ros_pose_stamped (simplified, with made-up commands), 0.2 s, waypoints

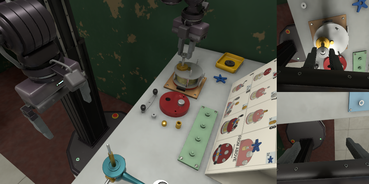R 209 -243 177, 0 0 -100, 0 -100 0, 110. L 338 194 139, -1 0 -100, 97 -26 -1, 29. Base. Camera 485 -369 489, -39 60 -70, 86 51 -3
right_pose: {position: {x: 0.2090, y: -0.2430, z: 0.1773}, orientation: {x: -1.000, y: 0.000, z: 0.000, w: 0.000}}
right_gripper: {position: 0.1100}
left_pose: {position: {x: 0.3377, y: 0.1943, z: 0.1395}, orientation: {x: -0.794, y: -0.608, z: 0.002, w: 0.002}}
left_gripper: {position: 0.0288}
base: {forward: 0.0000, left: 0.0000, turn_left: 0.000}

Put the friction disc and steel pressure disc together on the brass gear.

right_pose: {position: {x: 0.2089, y: -0.2430, z: 0.1773}, orientation: {x: -1.000, y: 0.000, z: -0.001, w: 0.000}}
left_pose: {position: {x: 0.3375, y: 0.1949, z: 0.1321}, orientation: {x: -0.817, y: -0.576, z: 0.002, w: -0.001}}
left_gripper: {position: 0.0000}
